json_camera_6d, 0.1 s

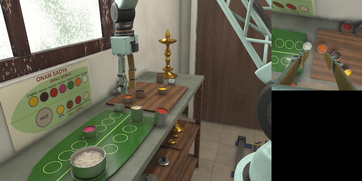R -37 -21 1064, 6 94 32, 45 -31 84, 74. Base. Camera 456, -5 -94 -34
{"arm": {"position": [-0.037, -0.021, 1.064], "rotation": [-0.893, -0.094, 0.439, 0.446, -0.314, 0.838], "gripper": 0.074}, "base": [0.000, 0.000, 0.000]}

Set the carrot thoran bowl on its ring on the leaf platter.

{"arm": {"position": [-0.042, -0.019, 1.096], "rotation": [-0.894, -0.108, 0.435, 0.445, -0.330, 0.832], "gripper": 0.074}, "base": [0.000, 0.000, 0.000]}
